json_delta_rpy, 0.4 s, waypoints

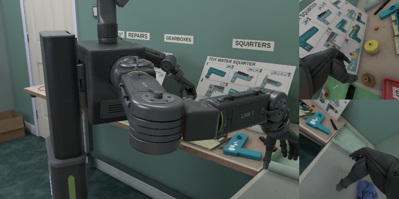R 378 -427 938, 0 0 -100, 97 26 0, 81, tips 13 -10 103, 18 89 104, 3 90 105, -11 90 102, -24 88 86. L 518 300 887, -1 0 -100, -93 36 0, 26, tips 13 -13 105, 13 -66 105, 5 -36 62, -8 -34 55, -18 -33 50. Base. Camera -201 -975 1323, 36 89 -29, 93 -38 -1

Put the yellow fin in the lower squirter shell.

{"right": {"position": {"x": 0.2, "y": -0.2, "z": 0.2}, "rotation": {"roll": 0.6, "pitch": -0.1, "yaw": -0.5}}, "left": {"position": {"x": 9.6, "y": 50.1, "z": 0.0}, "rotation": {"roll": 0.3, "pitch": -0.1, "yaw": 28.3}, "thumb": {"thumb_x": 0.1, "thumb_y": -0.5, "thumb_z": -0.2}, "index": {"index_x": 0.0, "index_y": -0.2, "index_z": 0.0}, "middle": {"middle_x": -0.2, "middle_y": -0.1, "middle_z": 0.7}, "ring": {"ring_x": 0.8, "ring_y": 0.0, "ring_z": 0.0}, "little": {"little_x": 0.8, "little_y": -0.6, "little_z": -1.6}}, "base": {"forward": -0.2, "left": 0.1, "turn_left": 0.0}}
